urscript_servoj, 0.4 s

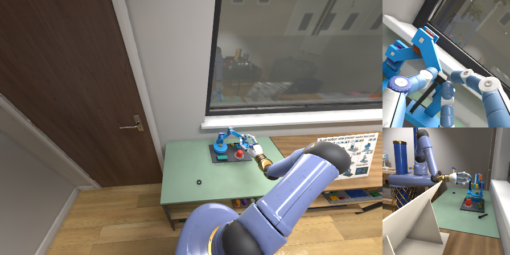R joints 62 56 16 113 -65 -74 88, 575 -249 1013, 98 19 1, 18 -98 12, 14, tips 0 -23 150, 14 8 147, -4 4 144. Torso joints 592. Base. Camera 24 144 1623, 75 -6 -66, -8 -100 0
servoj([1.0755, 0.9733, 0.2767, 1.9803, -1.1397, -1.2875, 1.5331])
rq_move(230)
set_thumb([0.000, -0.023, 0.150])
set_index([0.014, 0.008, 0.147])
set_middle([-0.004, 0.004, 0.144])
set_torso([0.592])
set_base([0.000, 0.000, 0.0000])

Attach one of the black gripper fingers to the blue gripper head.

servoj([1.0731, 0.9889, 0.2747, 1.9709, -1.1401, -1.2897, 1.5270])
rq_move(255)
set_thumb([0.000, -0.018, 0.149])
set_middle([-0.002, -0.002, 0.142])
set_base([0.000, 0.000, -0.0001])
